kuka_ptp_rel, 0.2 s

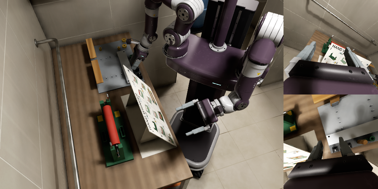R joints 101 -19 85 111 123 27 10, 102 -426 152, 32 -37 -87, -79 -61 -4, 53. L joints -3 -1 50 115 -51 -61 -147, 446 16 344, 62 -71 -32, -63 -70 34, 94. Torso joints 809. Base. Camera 942 119 1170, -52 -31 -80, -47 88 -3

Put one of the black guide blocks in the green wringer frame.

R: PTP_REL {A1 12.66, A2 1.01, A3 2.79, A4 -0.32, A5 -9.19, A6 1.85, A7 -9.16}
